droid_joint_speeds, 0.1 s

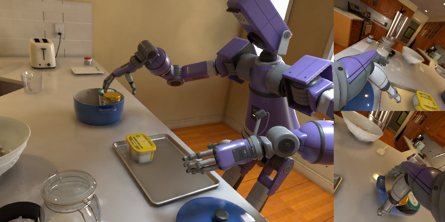R joints 69 46 -26 101 36 -97 40, 565 -328 182, 3 -1 -100, 94 -33 3, 96, tips 15 -16 121, 21 110 122, 4 110 124, -12 111 120. L joints 73 81 -64 114 72 -18 81, 524 239 193, 29 -81 -50, -94 -34 0, 96, tips 15 12 123, 21 -106 124, 4 -106 125, -13 -107 122. Torso joints 488. Camera 954 746 588, -48 -79 -39, -87 47 11

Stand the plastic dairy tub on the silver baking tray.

[-0.05, 0.25, 0.23, -0.40, 0.11, 0.17, -0.19, 0.00, 0.000, 0.000, 0.000, 0.000, 0.000, 0.000, 0.000, 0.000, 0.000, 0.000, 0.000, 0.000, 0.00, 0.00, 0.00, 0.00, 0.00, 0.00, 0.00, 0.00, 0.000, 0.000, 0.000, 0.000, 0.000, 0.000, 0.000, 0.000, 0.000, 0.000, 0.000, 0.000, 0.000]
